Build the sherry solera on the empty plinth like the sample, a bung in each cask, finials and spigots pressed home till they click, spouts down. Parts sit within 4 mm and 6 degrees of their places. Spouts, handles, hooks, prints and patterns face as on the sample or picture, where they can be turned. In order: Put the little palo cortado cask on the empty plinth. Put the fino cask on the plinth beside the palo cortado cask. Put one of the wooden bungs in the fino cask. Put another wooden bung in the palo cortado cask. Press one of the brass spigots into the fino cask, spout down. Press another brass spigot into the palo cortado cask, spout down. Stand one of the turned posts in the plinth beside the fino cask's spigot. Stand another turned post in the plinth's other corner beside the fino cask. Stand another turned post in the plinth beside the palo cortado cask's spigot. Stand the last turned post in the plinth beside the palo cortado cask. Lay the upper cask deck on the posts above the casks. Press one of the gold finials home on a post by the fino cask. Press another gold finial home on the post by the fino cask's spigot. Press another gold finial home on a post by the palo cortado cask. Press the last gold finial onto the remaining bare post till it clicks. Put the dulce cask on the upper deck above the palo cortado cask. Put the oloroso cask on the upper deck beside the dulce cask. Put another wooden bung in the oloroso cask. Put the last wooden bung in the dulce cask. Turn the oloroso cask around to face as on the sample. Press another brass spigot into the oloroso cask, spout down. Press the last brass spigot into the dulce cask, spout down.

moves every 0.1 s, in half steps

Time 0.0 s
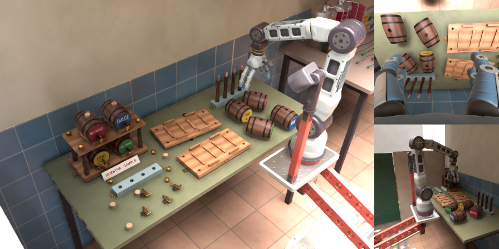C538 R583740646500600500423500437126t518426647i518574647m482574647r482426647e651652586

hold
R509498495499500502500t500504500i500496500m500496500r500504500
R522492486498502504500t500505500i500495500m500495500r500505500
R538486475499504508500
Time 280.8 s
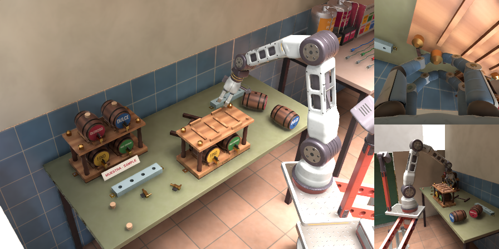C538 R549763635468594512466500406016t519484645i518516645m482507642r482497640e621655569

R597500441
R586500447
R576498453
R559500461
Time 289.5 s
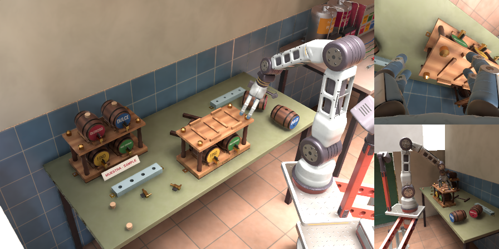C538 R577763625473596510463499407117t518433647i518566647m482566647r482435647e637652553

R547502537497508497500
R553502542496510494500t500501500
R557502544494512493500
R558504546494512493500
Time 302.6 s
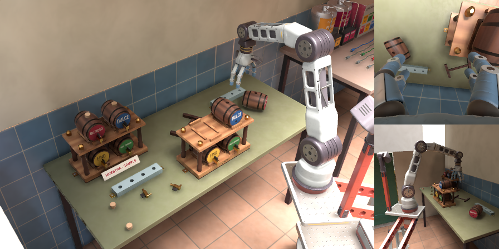C538 R572743658500600499436500423120t518432647i518568647m482568647r482432646e620659581

R557514603500484500500
R555528597503484499500
R552544594503484499500
R547562585503486499500
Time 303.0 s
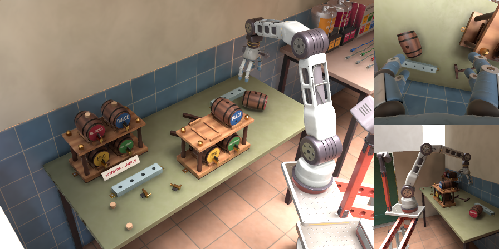C538 R583748678500600500445500416120t518432647i518568647m482568647r482432646e620664595

R544578577500486500500
R538590566500486500500
R533596559500486500500
R529600553503486499500
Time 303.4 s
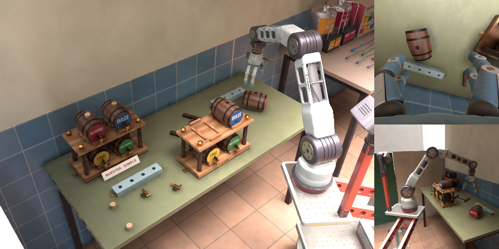C538 R591765692500600499454499411120t518432647i518568647m482568647r482432646e619672609

R530600551503488499500
R527596547500490500500
R526586545500492500500
R520572538502492501500
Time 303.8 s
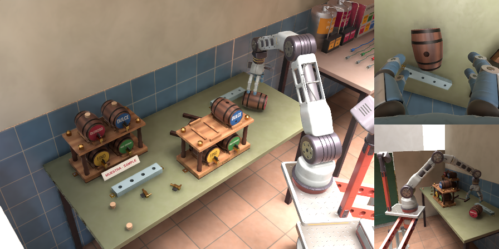C538 R597784702500600499461499408120t518432647i518568647m482568647r482432646e619682621

R517560530502494501500
R514544522500496500500
R510530516
R503516508
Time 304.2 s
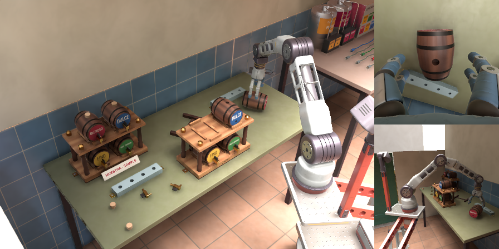C538 R600794707500600499464499407120t518432647i518568647m482568647r482432646e620688627

hold
hold
hold
R500508500
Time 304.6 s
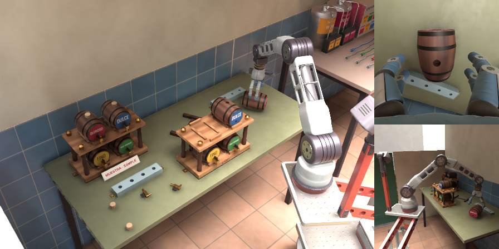C538 R600794707500600499464499407120t518432647i518568647m482568647r482432646e620689627

R501518498
R501534498
R500542500
R500548500
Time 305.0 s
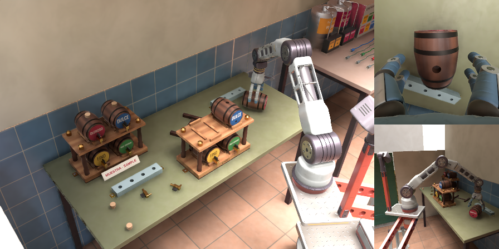C538 R600801707500600499464499407120t518432647i518568647m482568647r482432646e619691629

R500544500
R500540500
R500532500
R500522500
